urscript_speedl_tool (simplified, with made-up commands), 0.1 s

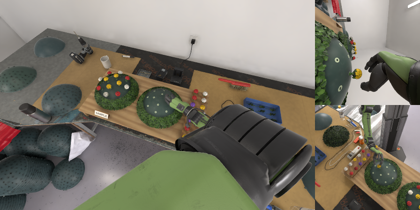R 88 687 450, -21 44 87, -86 -50 5, 42, tips 15 19 124, 24 75 126, 7 75 125, -10 40 66. Head -33 60. Camera 940, 0 87 50, 100 0 0

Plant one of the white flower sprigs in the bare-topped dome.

speedl(in_tool([-0.103, -0.137, -0.028, 0.27, 0.59, 0.00]), a=5)
rq_move(144)
set_thumb([0.000, 0.000, 0.000])
set_index([0.000, 0.000, 0.000])
set_middle([0.000, 0.000, 0.000])
set_ring([0.000, 0.000, 0.000])
set_head([0.00, 0.00])
